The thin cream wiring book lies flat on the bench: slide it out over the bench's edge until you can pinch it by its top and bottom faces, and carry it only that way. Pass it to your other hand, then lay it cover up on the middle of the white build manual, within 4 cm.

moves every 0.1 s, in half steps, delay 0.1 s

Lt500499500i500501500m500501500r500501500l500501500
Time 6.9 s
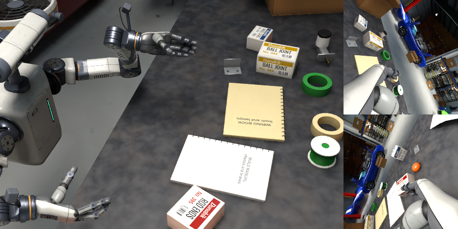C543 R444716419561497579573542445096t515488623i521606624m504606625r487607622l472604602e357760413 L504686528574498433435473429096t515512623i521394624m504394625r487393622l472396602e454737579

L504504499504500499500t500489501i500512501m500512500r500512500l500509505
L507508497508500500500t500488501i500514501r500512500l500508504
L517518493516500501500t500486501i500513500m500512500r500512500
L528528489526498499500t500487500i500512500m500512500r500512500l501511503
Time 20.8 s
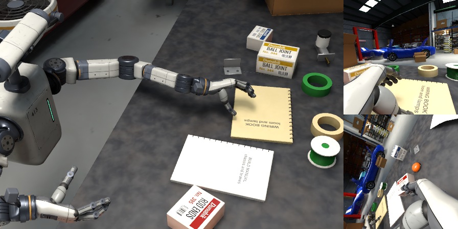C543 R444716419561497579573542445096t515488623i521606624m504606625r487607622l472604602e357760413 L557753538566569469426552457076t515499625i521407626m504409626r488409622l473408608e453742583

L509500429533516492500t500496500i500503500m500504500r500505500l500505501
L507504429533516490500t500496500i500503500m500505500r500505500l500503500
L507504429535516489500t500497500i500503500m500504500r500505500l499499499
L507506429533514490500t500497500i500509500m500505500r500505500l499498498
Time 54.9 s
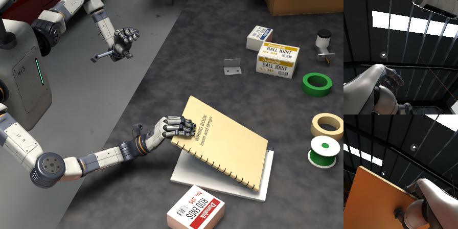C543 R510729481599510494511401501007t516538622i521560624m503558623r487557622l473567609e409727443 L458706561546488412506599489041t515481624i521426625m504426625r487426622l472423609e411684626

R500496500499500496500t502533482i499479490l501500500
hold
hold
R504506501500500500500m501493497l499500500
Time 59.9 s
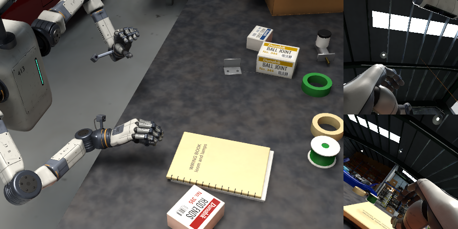C543 R483742487588547496547412498036t515521624i521572626m504572625r487573622l473575609e394731431 L458706561546487412506599489041t515481624i521426625m504426625r487426622l472423609e411684626

done
